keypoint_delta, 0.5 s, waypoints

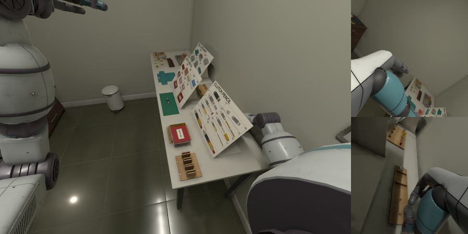R 463 718 586, 3 100 4, 5 -4 100, 4, tips 24 39 134, 27 72 136, 9 55 80. L -276 57 549, 59 30 75, 79 -4 -61, 119, tips 21 14 152, 30 -130 154, 6 -130 154. Base. Head -22 46. Camera 748, 0 72 69, 100 0 0

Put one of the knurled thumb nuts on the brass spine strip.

R506484437502496561500488550t501506497i501495498m500500500 L500500500 B500500500 E500500
